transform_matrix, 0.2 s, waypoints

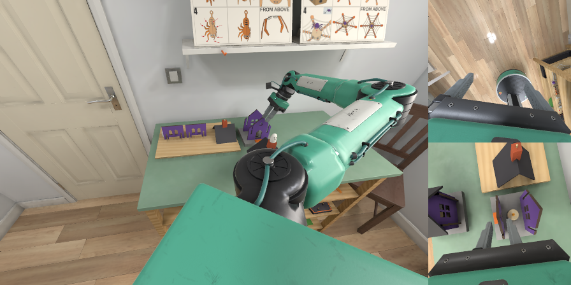R 153 -838 164, 35 24 -91, 56 -83 0, 30. L 598 343 321, 0 0 -100, 0 -100 0, 110. Base. Head -64 41. Camera 89 -77 620, 33 -68 -66, -90 -44 0
right matrix: 0.752 0.560 0.348 0.153 0.508 -0.828 0.236 -0.838 0.420 -0.001 -0.907 0.164; gripper: 0.030
left matrix: 1.000 0.001 -0.002 0.598 0.001 -1.000 0.000 0.343 -0.002 0.000 -1.000 0.321; gripper: 0.110
base: 0.000 0.000 0.000
head: -1.120 0.721

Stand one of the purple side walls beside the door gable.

right matrix: 0.759 0.560 0.332 0.166 0.511 -0.828 0.231 -0.832 0.404 -0.006 -0.915 0.182
left matrix: 1.000 0.001 -0.001 0.598 0.001 -1.000 -0.001 0.343 -0.001 0.001 -1.000 0.321
